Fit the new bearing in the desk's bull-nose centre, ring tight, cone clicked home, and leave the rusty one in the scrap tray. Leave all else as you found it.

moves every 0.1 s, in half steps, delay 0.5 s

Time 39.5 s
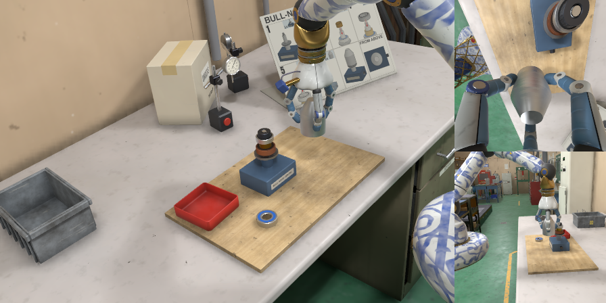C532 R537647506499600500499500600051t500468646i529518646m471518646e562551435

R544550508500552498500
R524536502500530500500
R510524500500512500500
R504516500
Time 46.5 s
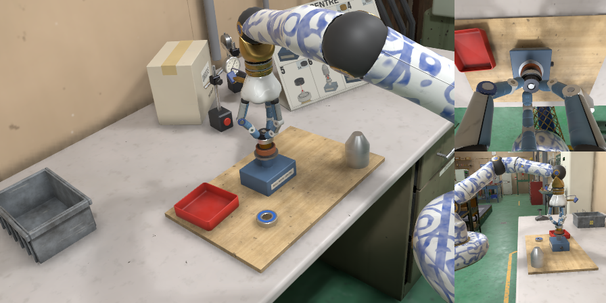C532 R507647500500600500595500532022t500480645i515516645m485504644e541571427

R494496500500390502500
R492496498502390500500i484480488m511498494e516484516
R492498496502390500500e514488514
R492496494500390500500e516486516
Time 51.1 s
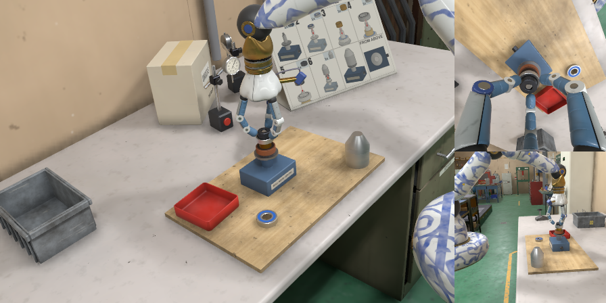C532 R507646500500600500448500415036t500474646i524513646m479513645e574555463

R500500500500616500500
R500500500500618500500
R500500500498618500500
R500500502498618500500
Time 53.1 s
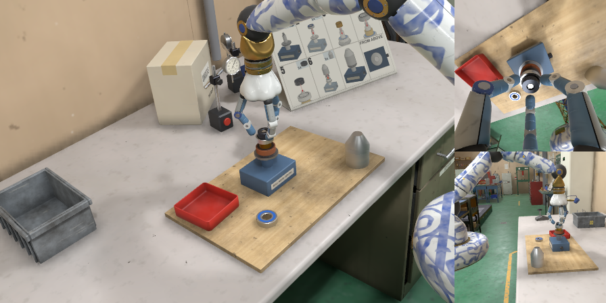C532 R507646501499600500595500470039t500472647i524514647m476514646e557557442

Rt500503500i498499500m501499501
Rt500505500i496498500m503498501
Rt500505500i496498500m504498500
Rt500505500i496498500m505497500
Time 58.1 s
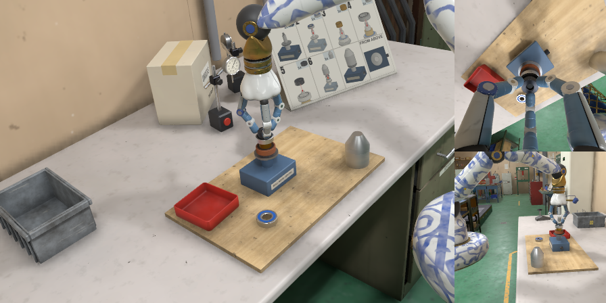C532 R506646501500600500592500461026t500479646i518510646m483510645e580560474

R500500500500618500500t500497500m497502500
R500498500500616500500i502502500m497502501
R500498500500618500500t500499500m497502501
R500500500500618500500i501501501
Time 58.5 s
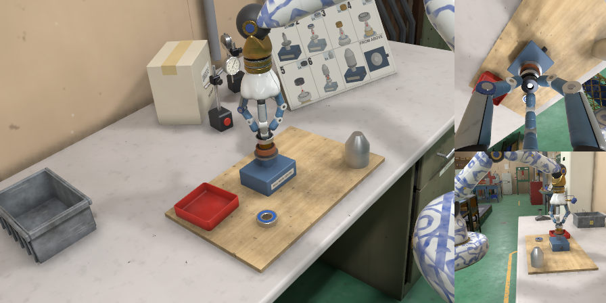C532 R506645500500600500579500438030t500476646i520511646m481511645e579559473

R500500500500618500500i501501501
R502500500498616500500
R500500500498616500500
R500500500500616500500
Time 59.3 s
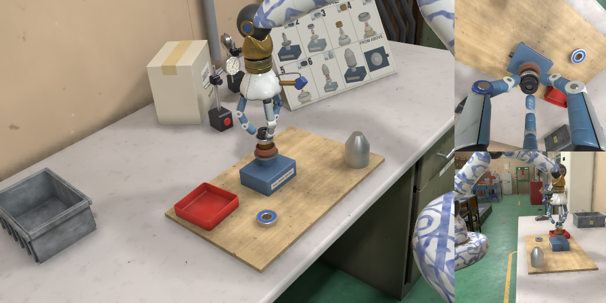C532 R507646500500600500423500436039t500473646i524514647m476514646e573555462

R500500500500618500500
R500500500498618500500
R500500500498616500500
R500500500500616500500
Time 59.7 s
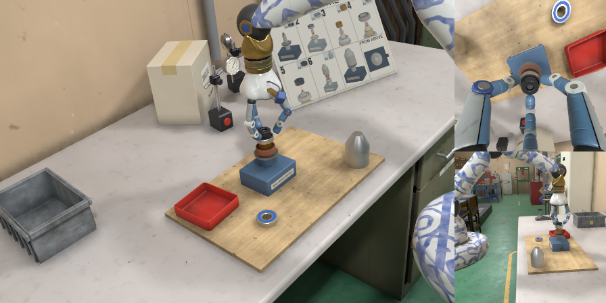C532 R507646500500600500402500520039t500473646i524514647m476514646e570554458

R500500500500616500500
R500500500500618500500
R500500500500618500500
R502500500498616500500
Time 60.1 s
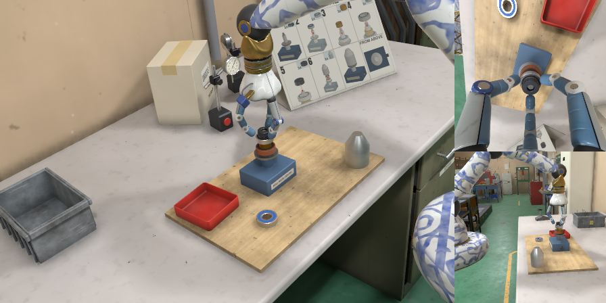C532 R506646501500600500454500589039t500473646i524514647m476514646e567554454

R500500500498616500500
R500500500500618500500
R500500498500616500500
R500500500500616500500
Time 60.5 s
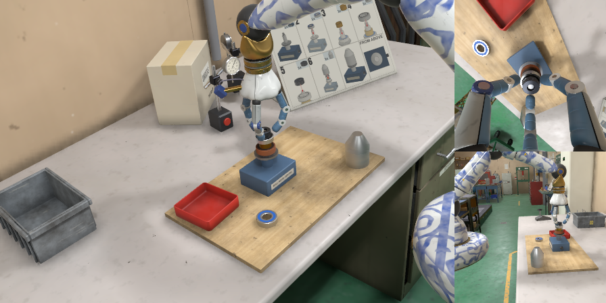C532 R506646501500600500541500591039t500473646i524514647m476514646e564554450

R500500500498618500500
R500500500498616500500
R500500500500608498500
R500500500500568498500
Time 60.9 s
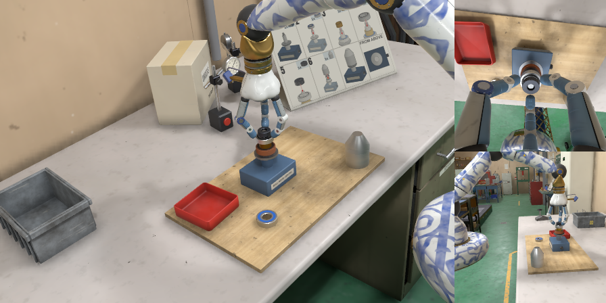C532 R507646500500600500597500526039t500473646i524514647m476514646e560555445

hold
R500498500500502500500
R500500500
Rt500502500i497499500m502499500
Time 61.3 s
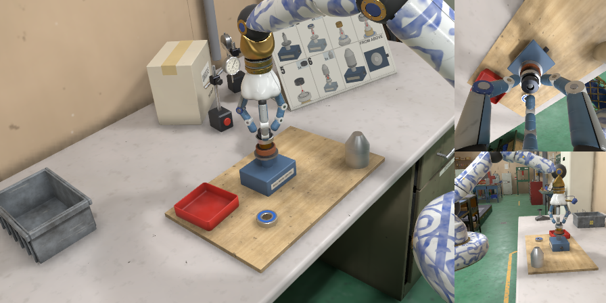C532 R507646501500600500581500442039t500473646i524514647m476514646e556557441

Rt500504500i495497500m504498500
Rt500504500
Rt500504500i495497500m504498500
Rt500504500i496498500m504497500
Rt500501500i499499499m500499500
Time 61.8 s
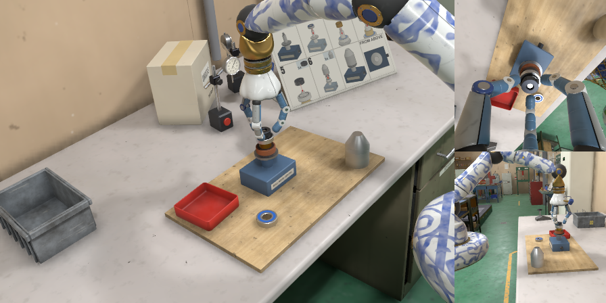C532 R506646501500600500568500427039t500473646i524514647m476514646e555558439

Rt500503498i495497497m503498498
Rt500504498i494496497m504497498
R500498500500492500500
R500498498500452500500t500505498i493496497m505497498
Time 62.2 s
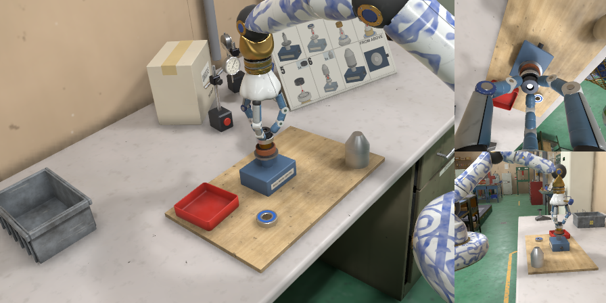C532 R507646501500600500568500427030t500477646i519511647m480512646e555558439

R500498498500406500500t500506498i492495496m506497497
R500498500500386500500t500507497i491494495m507497496
R500498500502382502500t500508497i490493495m508497496
R500496498502384502500t500509496i489492494m510496495
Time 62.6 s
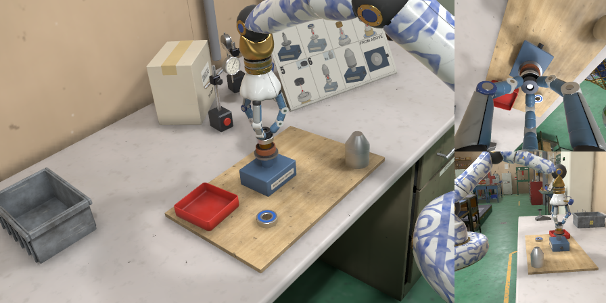C532 R507646501500600500569500427026t500478646i518510646m483510645e555558439

R500496498500382500500i488491494
R500498498500382500500m510495495
R500496498500382500500
R500496498500382500500i488490493
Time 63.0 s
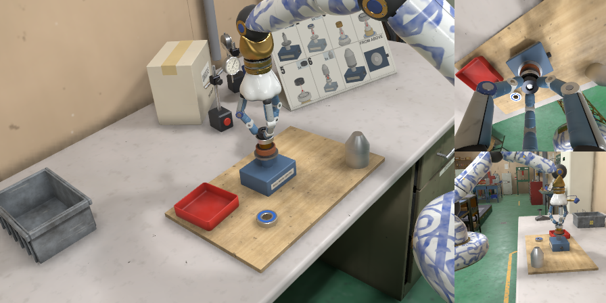C532 R507646501500600500599500488025t500479646i517511646m483509645e557557442

R500496498500382500500
R500496498500382502500
R500496498500384502500
R500496498500384500500
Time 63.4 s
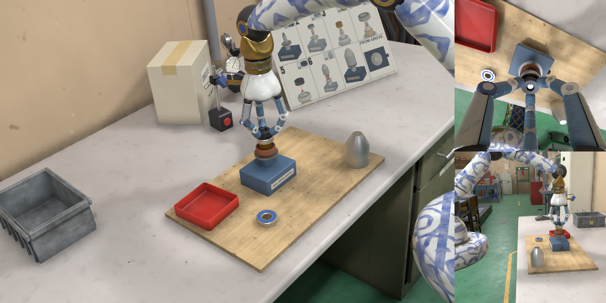C532 R507646501500600500572500570024t500480645i517511646m484510645e561555446

R500496496502382500500
R500496496500382500500
R502496498500382500500
R502496498500384500500
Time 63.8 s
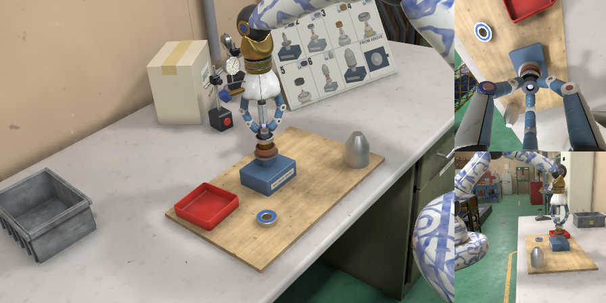C532 R507646501500600500491500600024t500480645i517511646m483510645e565554451

R502496498502384500500i490489494m512495495
R502496498502382500500
R502496498500382498500
R502496498500384498500
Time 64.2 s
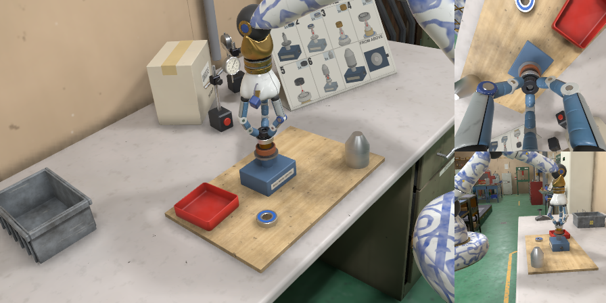C532 R506646501500600500416500555024t500480645i516511646m482510645e568554455

R502496498500384500500
R502496498500382500500
R502496498502382500500
R502496500502382500500
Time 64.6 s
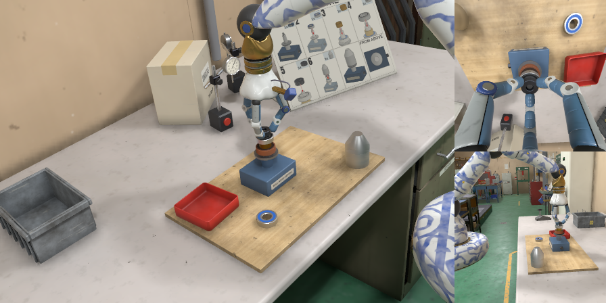C532 R506646501499600501405500469024t500479645i516510646m482510645e571554459

R502496500500382500500
R502496500500384500500
R502496500502384500500
R502496500502384500500
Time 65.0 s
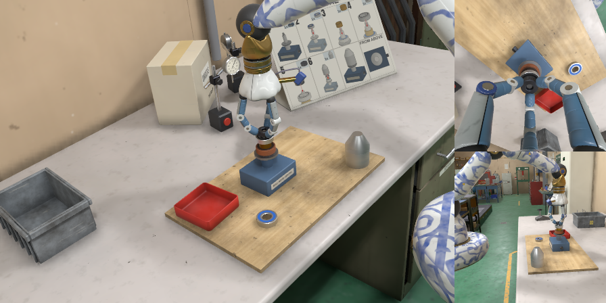C532 R506646501500600500464500407024t500479646i517510646m483509645e574555464

R500494500500392500500e518516528
R500494500500432500500
R500496500500476500500
R500496500
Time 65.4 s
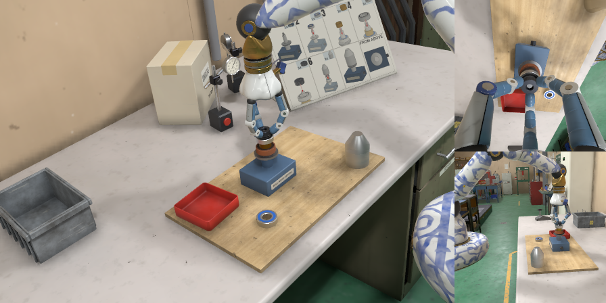C532 R506646501500600500550500413024t500478646i517509646m483509645e577557469

Rt500507497i491492495m508497496
Rt500504499i495495497m505499498
Rt500501499i498498499m502499499
Rt500499500i501500500m499500500
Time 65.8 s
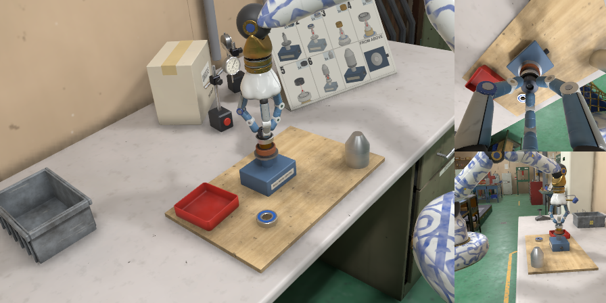C532 R507645501500600500592500460024t500479646i517509646m483509645e580560474

Ri501500500m499500500
R500498498500508500500t500498500i501501500m499501500
R500500498500550500500t500498500i502501500m498501500
R500500500500594500500t500496500i503502500m497502500
R500500500500614500500t500498500m497502500
R500500500498616500500i503502499m497502500
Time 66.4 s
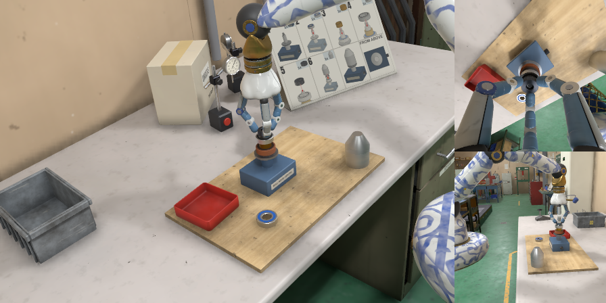C532 R507645501500600500592500460027t500477646i519510647m482510646e580560474

R500498500498618500500t500499501i502502500m497502501
R502500500500616500500
R500500498500618500500
R500498500500616500500
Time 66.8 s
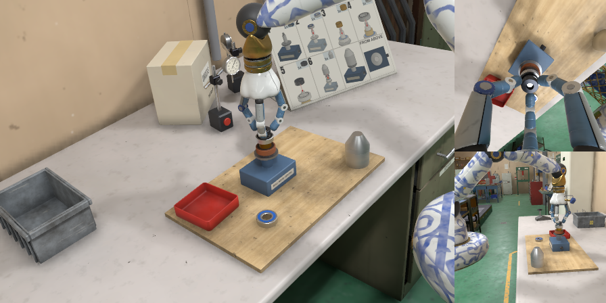C532 R506645501500600500571500430032t500475646i521511647m480511646e579558471

R500500500498618500500m499500500
R500500500498618500500
R500500500500616500500
R500500500500616500500
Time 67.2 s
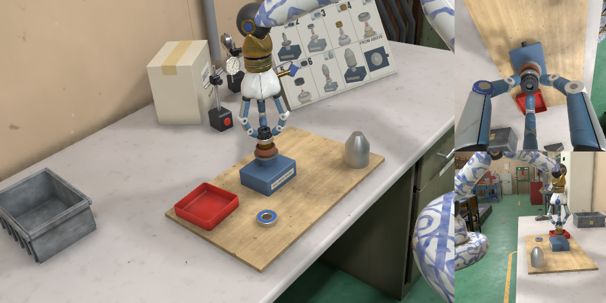C532 R507645501500600500490500400038t500473647i523513647m477513646e576556466

R500500500498618500500
R500498500498616500500
R500498500500616500500
R500500500500616500500
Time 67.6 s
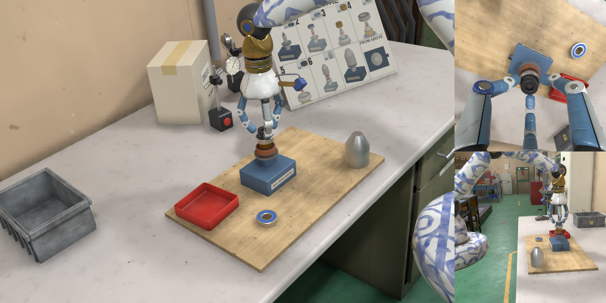C532 R507645501500600500416500446039t500473647i524514647m476514647e573555461

R500500500498618500500
R500500500498616500500e488500488
R500500500500618500500
R500500500500618500500
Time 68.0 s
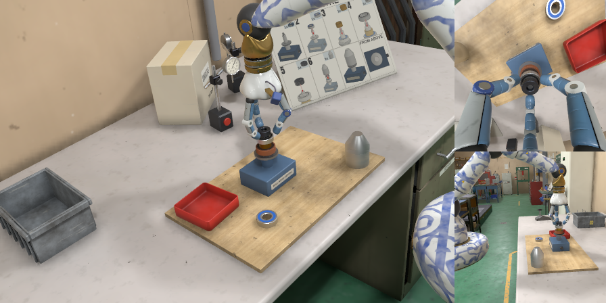C532 R507645500500600500405500531039t500473647i524514647m476514647e569554457

R500500500498616500500
R500500500498616500500
R500500500500616500500
R500500500500618500500
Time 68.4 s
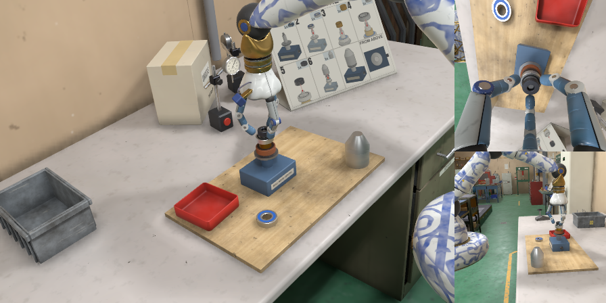C532 R506645500500600500464500593039t500473647i524514647m476514647e566554453

R502500500500618500500
R500500500500618500500
R500500500498616500500
R500500500498616500500t500499500
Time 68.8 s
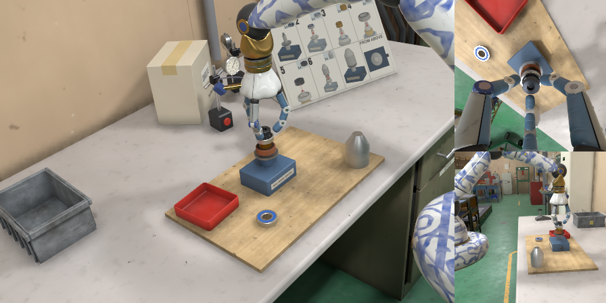C532 R507645501500600499550501586039t500473647i524514647m476514647e563554449

R500500500498618498500
R500500498500608498500
R500500500500566500500
R500500500500524500500
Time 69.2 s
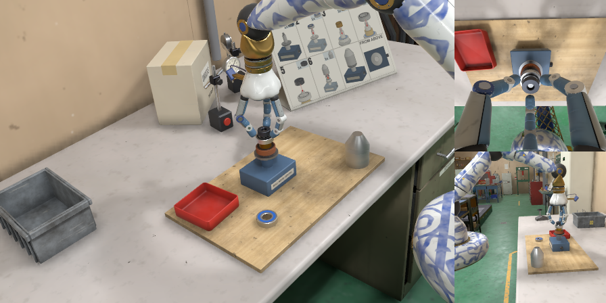C532 R507645501500600500599500514039t500473647i524514647m476514647e559555444

hold
hold
Rt500504500i497498500m502499500
Rt500506500i495497500m504498500
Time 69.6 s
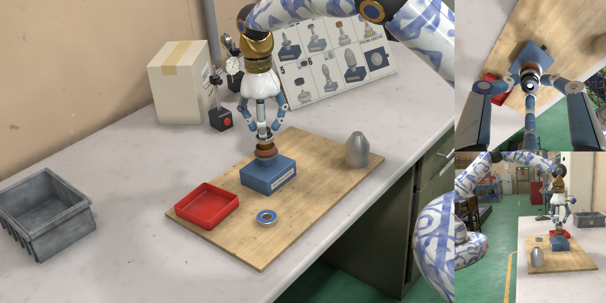C532 R507645500500600500575500434040t500472647i524514647m476514647e555558440

Rt500506500m504498500
Rt500506500i495497500m504498500
Rt500501500m504498500
Rt500503498i497498498m503499499
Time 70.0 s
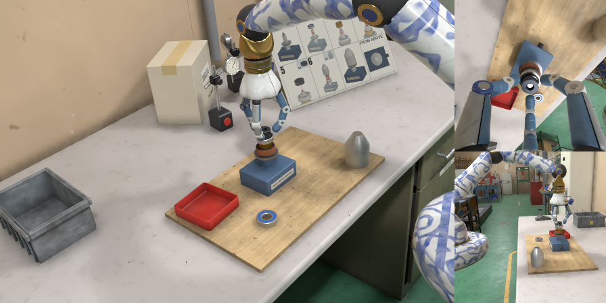C532 R506645500500600500568500427040t500472647i524514647m476514647e555558439

Rt500507497i493496496m506497497
Rt500511496i489493494m509494495
R500498500500492500500t500510496i489493494m509494495
R500498498500450500500t500508497i491494496m506496497
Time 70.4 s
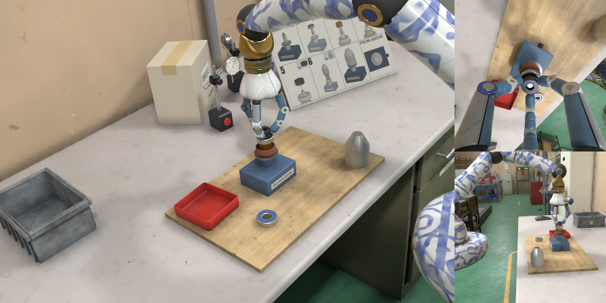C532 R506645501500600500568500427030t500477647i519511647m480512647e555558439

R500498498500406500500i492494496m506497497
R502498500502386500500i491493496m507497497
R500498498502382500500t500509496i490492495m508496496
R500496498500384500500t500510495i489492494m510495495
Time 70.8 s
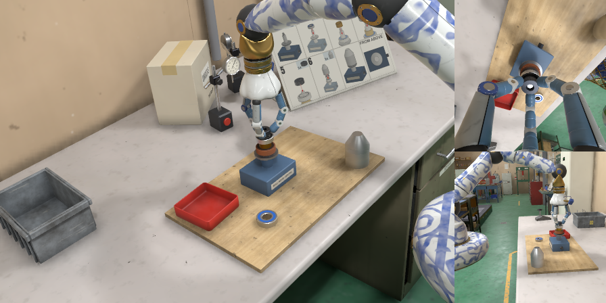C532 R506646501500600500569500427025t500479647i518511646m483510645e555558439

R500496500500382500500t500511495i487491493m510494495
R500496498500382502500t500510496
R500496498500382500500
R500496498500382500500i488490493
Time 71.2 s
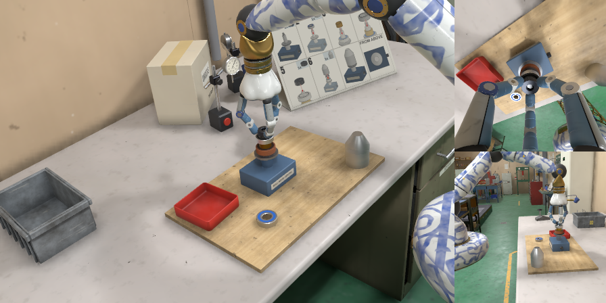C532 R507646501500600501599500488025t500479647i518511646m483510645e557556442

R500496498500382500500
R500496498500384500500
R500496498500384500500
R500496498500382500500
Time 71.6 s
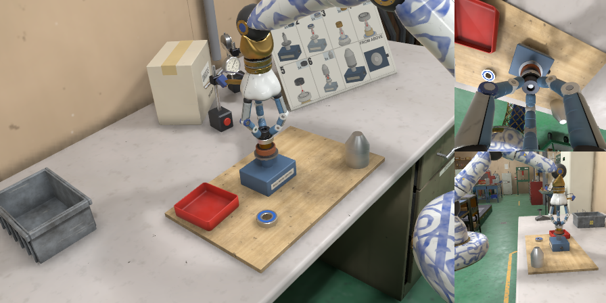C532 R507646501500600500572500569024t500480646i518511646m484510645e561555446

R500496498500382500500
R500496498500382500500
R500496498500382500500
R500496498500384500500
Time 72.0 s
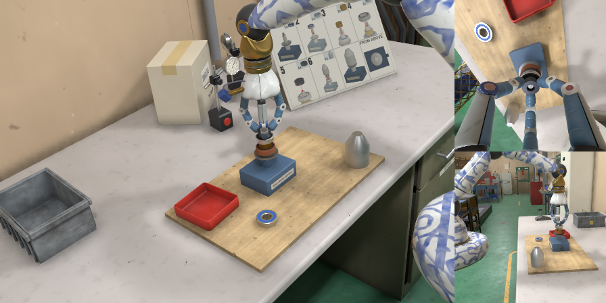C532 R507645501501600500491500600024t500480646i517512646m483511645e564554450

R500496498500382500500
R502496498500382500500
R502496498500382500500
R502496498500384500500i490489494m512495495
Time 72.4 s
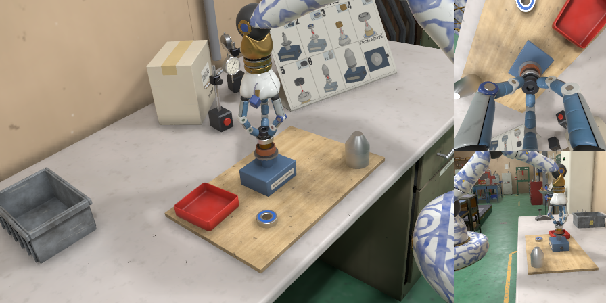C532 R507645501500600501417500555025t500480646i517511646m482510646e568554455

R502496498500382500500
R502496498500382500500
R502496498502384500500e518508526
R502496498502384500500
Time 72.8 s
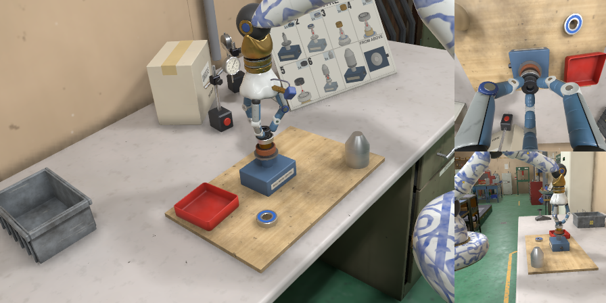C532 R506645501500600500405500470024t500480646i516511646m482510646e571554459

R502496498500384500500
R502496500500382498500
R502496500500382500500
R502500500500384500500t500511495i488492493
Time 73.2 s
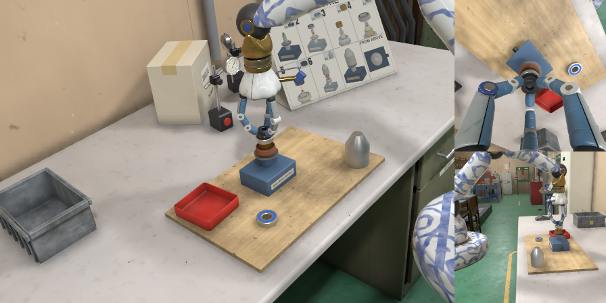C532 R506645501500600500464500407024t500479647i517510646m483510646e574555464

R502500500502390500500
R500496500500432500500
R500490500500476500500
hold
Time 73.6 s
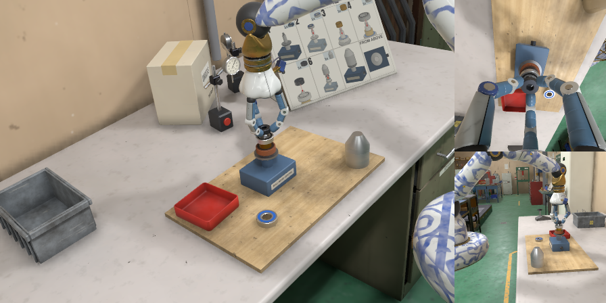C532 R506645501500600500550500413024t500479647i518509646m484510645e578557469

Rt500507497i491495496m504496497
hold
hold
R504490496500504500500
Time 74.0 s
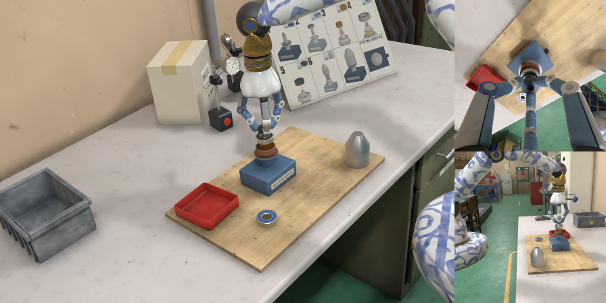C532 R506644501500600500592500460024t500479646i518509646m484511645e580559473

R510480490500510500500e512488496
R526474474500524500500
R544480458498538500500
R556504444498554500500
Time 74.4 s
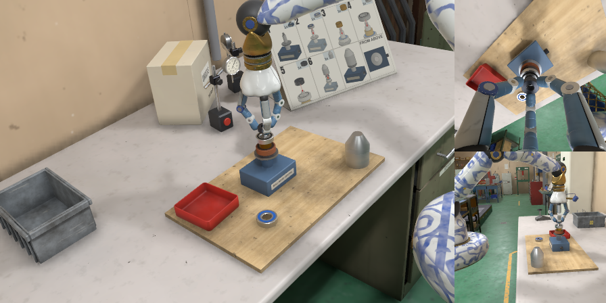C532 R507644501500600500592500461025t500479646i518510646m483510645e580559473

R560532442498568500500t500509497i489493495m508495497
R552560452498576498500t500510496i488492494m509494496
R538578464498578498500i487491493m510494495
R524588476500578500500
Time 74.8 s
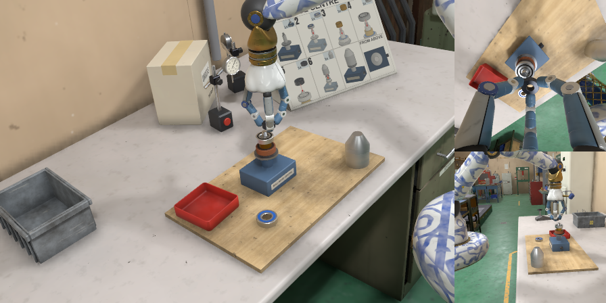C532 R510640497500600500586501449025t500479646i518510646m483510645e583556471

R518592484500576500500
R510590490498566500500
R506582494500552500500
R504562498502534500500
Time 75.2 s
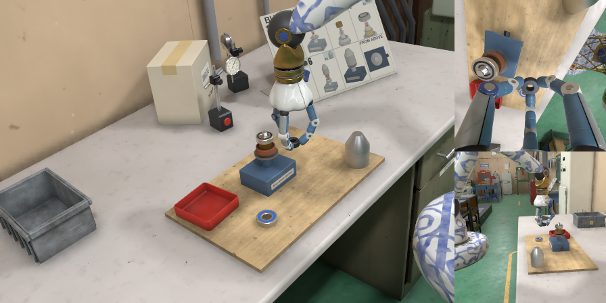C532 R522649485500600500549500413024t500480646i518510646m483510645e590546462

R500544498500520500500
R500530500
R500518500t500510495i487492493m509494496
R500508500t500507497i491494496m504496498
